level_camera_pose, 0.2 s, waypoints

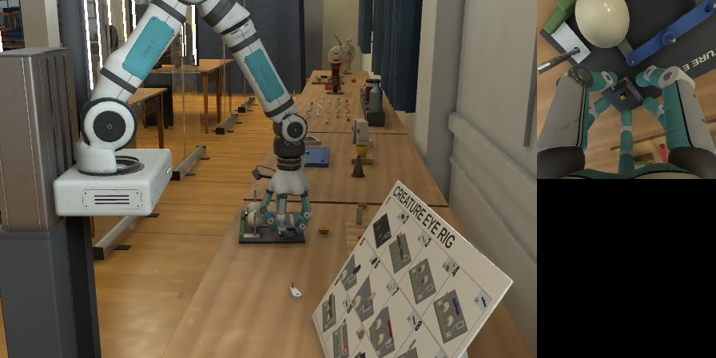R 47 515 1431, -2 100 -1, 100 2 3, 50, tips 0 -33 147, 31 -10 146, 19 27 147, -19 27 147, -31 -10 146. Base. Camera 551, 0 26 96, 100 0 0
R512629608498600499600502503050t500500500i500500500m500500500r500500500l500500500 B500500500

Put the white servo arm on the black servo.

R512623606501600499600499507042t500506500i495502500m497495500r503496500l504501500
